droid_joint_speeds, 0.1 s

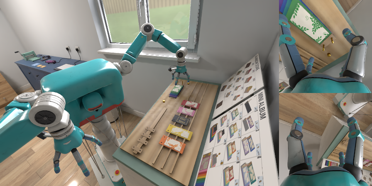R joints 88 46 -47 98 -84 115 162, 456 -163 209, -1 -1 -100, 0 100 -1, 126, tips 0 -73 123, 72 0 123, 0 72 123, -72 0 123. L joints 37 131 -71 104 124 -57 -2, 233 653 77, -1 0 -100, -95 -32 0, 109, tips 0 61 123, 96 0 108, 0 -61 123, -93 0 112. Torso joints 324. Base. Camera 814 -109 611, -70 44 -56, 60 79 -13

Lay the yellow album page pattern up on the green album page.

[0.00, 0.00, 0.00, 0.00, 0.00, 0.00, 0.00, 0.00, 0.000, 0.000, 0.000, 0.000, 0.000, 0.000, 0.000, 0.000, 0.000, 0.000, 0.000, 0.000, -0.02, -0.19, 0.48, 0.27, -0.24, -0.21, 0.40, 0.13, 0.000, 0.000, 0.000, 0.000, 0.000, 0.000, 0.000, 0.000, 0.000, 0.000, 0.000, 0.000, 0.000, 0.000, 0.000, 0.00]
